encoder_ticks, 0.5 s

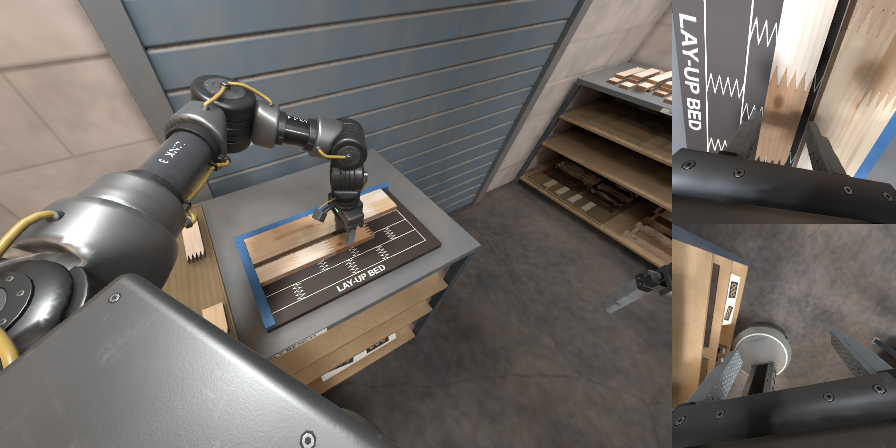R joints 119 42 -122 108 -73 17 152, 506 -332 231, 0 0 -100, 0 -100 0, 110. L joints 90 29 -110 90 -70 0 117, 551 247 64, 0 0 -100, 55 83 0, 54. Torso joints 803. Base. Head 29 49. Camera 119 36 647, 58 32 -75, 48 -88 0
3404,2527,665,3275,1218,2240,3781,110,3074,2383,795,3066,1252,2051,3376,54,803,0,0,2048,2375,2600

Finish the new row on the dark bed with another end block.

3404,2527,666,3275,1218,2240,3781,110,3108,2564,769,3214,1229,2034,3331,58,803,0,0,2048,2375,2600
